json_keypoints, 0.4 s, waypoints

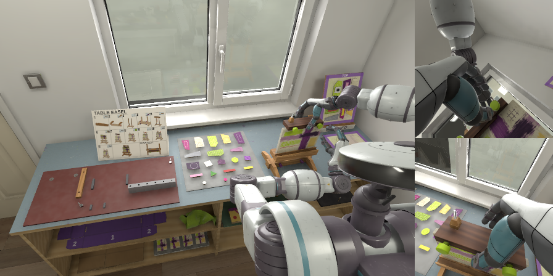R 797 -193 329, -5 34 -94, 99 14 0, 79, tips 21 6 153, 30 106 155, 6 106 154. L 689 -273 319, 99 16 0, -5 30 -95, 40, tips 22 -28 153, 34 -88 155, 9 -88 155. Base. Camera -179 419 1112, 74 -8 -67, -9 -100 2
{"right": {"points": [802.6, -234.3, 441.3, 747.3, -200.2, 328.8, 845.9, -186.7, 328.5], "thumb": [20.9, 6.0, 153.4], "index": [30.2, 106.1, 155.1], "middle": [5.7, 105.7, 154.5]}, "left": {"points": [570.7, -291.9, 319.5, 687.7, -264.4, 290.4, 690.8, -282.1, 347.7], "thumb": [21.7, -27.8, 152.8], "index": [33.8, -88.2, 154.5], "middle": [9.0, -88.4, 154.8]}, "base": [0.0, 0.0, 0.000]}

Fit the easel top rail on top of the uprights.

{"right": {"points": [801.8, -258.2, 547.9, 747.9, -225.9, 435.0, 842.7, -211.0, 434.8], "thumb": [20.9, 10.0, 153.4], "index": [30.1, 106.6, 155.0], "middle": [5.8, 106.1, 154.5]}, "left": {"points": [521.0, -297.3, 398.9, 638.1, -269.8, 369.9, 641.1, -287.5, 427.0], "thumb": [21.5, -28.0, 152.8], "index": [33.7, -87.9, 154.4], "middle": [9.0, -88.3, 154.9]}, "base": [0.0, 0.1, 0.000]}
